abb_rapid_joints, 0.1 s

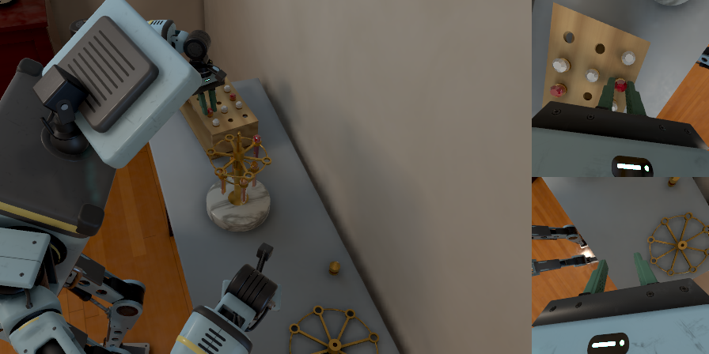R joints 109 52 -74 111 102 -79 -31, 478 -169 220, 0 43 -90, 100 -3 -1, 46. L joints -44 68 69 116 94 -81 -51, 314 532 129, 15 -21 -97, -82 -58 0, 20. Torso joints 404. Base. Camera 481 -730 1220, 1 67 -74, 100 3 5
T_ROB_R: MoveAbsJ [109.0,52.2,-74.1,110.6,102.0,-79.1,-30.7], vmax, fine, tool0;
T_ROB_R: g_MoveTo 46.5;
T_ROB_L: MoveAbsJ [-43.5,67.7,68.9,115.5,93.7,-80.8,-51.2], vmax, fine, tool0;
T_ROB_L: g_MoveTo 20.1;
Set_torso [403.8];
Set_base [0.0,0.0,0.0];

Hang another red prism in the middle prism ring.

T_ROB_L: MoveAbsJ [-41.5,67.9,74.0,116.0,96.1,-87.4,-49.7], vmax, fine, tool0;
T_ROB_L: g_MoveTo 0.2;
Set_base [-0.1,0.1,0.0];
